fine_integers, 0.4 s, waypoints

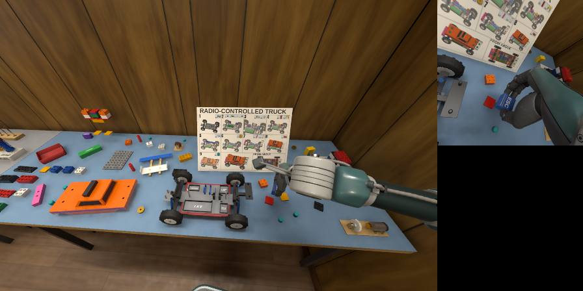R 436 -125 958, -3 4 -100, 98 -19 -4, 25, tips 15 26 124, 23 66 125, 6 66 126, -10 43 56, -22 42 51. Base. Camera 134 13 1394, 72 16 -67, 21 -98 0
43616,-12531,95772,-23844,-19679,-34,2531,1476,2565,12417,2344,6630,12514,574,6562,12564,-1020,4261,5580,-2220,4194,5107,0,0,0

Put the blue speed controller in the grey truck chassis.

44177,-8395,97994,-18647,-24641,100,1043,1584,4178,12001,2253,5854,12316,546,5595,12224,-1029,4278,5544,-2165,4157,5107,0,-1,0
